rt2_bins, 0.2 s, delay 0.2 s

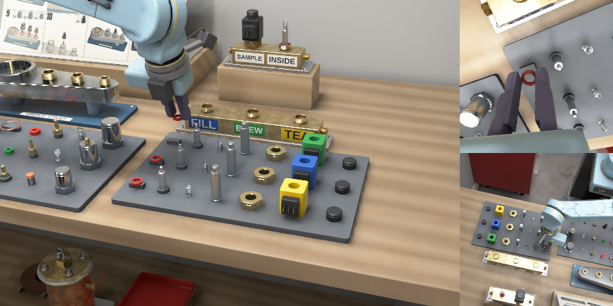R 589 -288 71, 31 -4 -95, -13 -99 0, 17. Camera -237 -680 496, 82 31 -49, 34 -94 -3

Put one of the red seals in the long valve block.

0 142 92 127 128 128 120 200
